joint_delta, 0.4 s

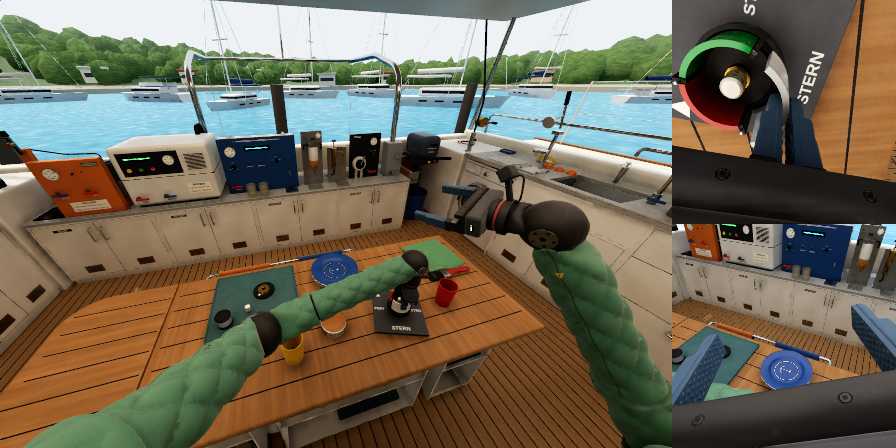R joints 21 43 1 142 -119 61 -4, 630 -239 568, 76 63 -16, 65 -72 25, 110. L joints 50 0 -68 83 46 -102 157, 692 -252 107, 0 1 -100, -100 5 0, 5. Torso joints 790. Camera 152 -6 811, 84 0 -54, 0 -100 0

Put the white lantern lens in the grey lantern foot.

L499496500483496509495495
